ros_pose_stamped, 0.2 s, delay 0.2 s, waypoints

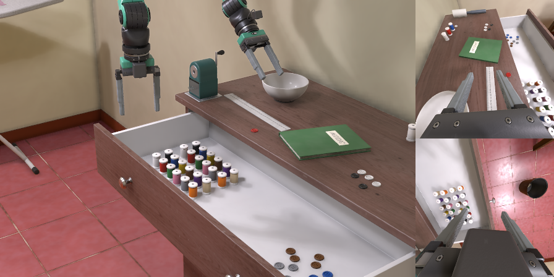R 425 -176 122, 0 0 -100, 0 -100 0, 80. L 316 231 138, 73 23 -64, 29 -96 0, 54. Base. Camera 1872 -414 758, -86 25 -44, 28 96 0
right_pose: {position: {x: 0.4255, y: -0.1758, z: 0.1221}, orientation: {x: -1.000, y: 0.000, z: 0.000, w: 0.001}}
right_gripper: {position: 0.0800}
left_pose: {position: {x: 0.3157, y: 0.2311, z: 0.1384}, orientation: {x: -0.896, y: -0.134, z: -0.418, w: 0.065}}
left_gripper: {position: 0.0540}
base: {forward: 0.0000, left: 0.0000, turn_left: 0.000}

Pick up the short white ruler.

right_pose: {position: {x: 0.4239, y: -0.1762, z: 0.1216}, orientation: {x: -1.000, y: 0.000, z: 0.001, w: 0.000}}
left_pose: {position: {x: 0.3135, y: 0.2305, z: 0.1380}, orientation: {x: -0.896, y: -0.134, z: -0.418, w: 0.064}}
base: {forward: 0.0175, left: 0.0041, turn_left: -0.036}
